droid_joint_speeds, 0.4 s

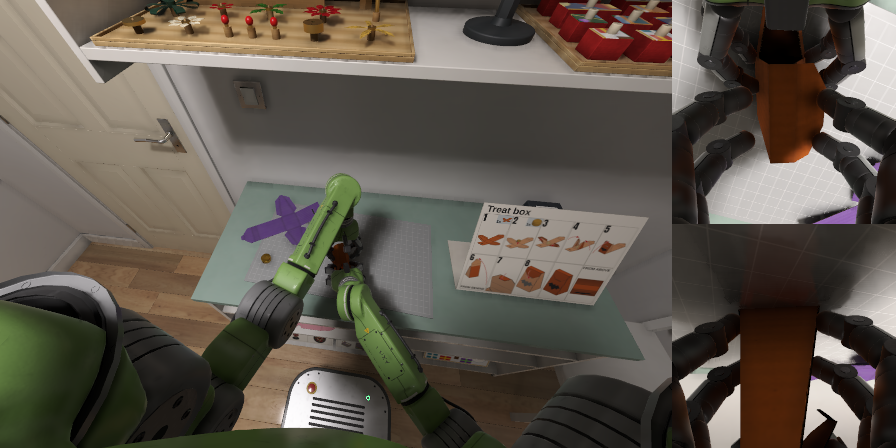R joints -42 -21 22 97 140 71 100, 462 41 834, 65 19 -73, -27 96 0, 48, tips 18 -35 146, 18 29 146, -18 25 145, -18 -29 145. L joints -18 -6 67 44 57 -140 -1, 489 50 904, -9 -2 -100, -28 96 0, 44, tips 18 30 147, 18 -30 146, -18 -30 146, -18 30 147. Torso joints 745. Base. Camera 105 11 1582, 58 9 -81, 15 -99 0

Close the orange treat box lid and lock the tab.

[0.00, 0.00, 0.00, 0.00, 0.00, 0.00, 0.00, 0.73, 0.000, 0.000, 0.000, 0.000, 0.000, 0.000, 0.000, 0.000, 0.000, 0.000, 0.000, 0.000, -0.01, 0.07, -0.09, -0.03, -0.03, 0.07, -0.04, 0.65, 0.000, 0.000, 0.000, 0.000, 0.000, 0.000, 0.000, 0.000, 0.000, 0.000, 0.000, 0.000, 0.000, 0.000, 0.000, 0.000]
